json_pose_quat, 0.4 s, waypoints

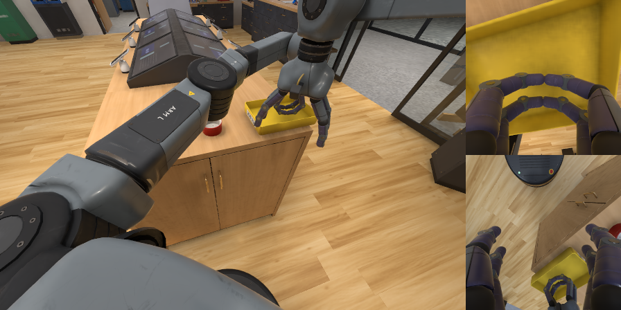R 530 76 183, 0 0 -100, 0 100 0, 151, tips 22 -87 176, 22 87 176, -22 87 176, -22 -87 176. L 831 144 31, 0 0 -100, 50 -87 0, 0, tips 22 10 156, 22 -7 156, -22 -8 155, -22 7 155. Camera 120 37 484, 59 32 -74, 47 -88 0
{"right": {"position": [0.530, 0.076, 0.183], "rotation": [0.000, 0.000, -1.000, 0.000], "gripper": 0.151, "thumb": [0.022, -0.087, 0.176], "index": [0.022, 0.087, 0.176], "middle": [-0.022, 0.087, 0.176], "ring": [-0.022, -0.087, 0.176]}, "left": {"position": [0.831, 0.144, 0.031], "rotation": [0.001, -0.966, -0.257, -0.001], "gripper": 0.000, "thumb": [0.022, 0.010, 0.156], "index": [0.022, -0.007, 0.156], "middle": [-0.022, -0.008, 0.155], "ring": [-0.022, 0.007, 0.155]}}

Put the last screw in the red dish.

{"left": {"position": [0.826, 0.147, 0.052], "thumb": [0.022, 0.007, 0.154], "index": [0.022, -0.003, 0.154], "middle": [-0.022, -0.004, 0.154], "ring": [-0.022, 0.003, 0.153]}}
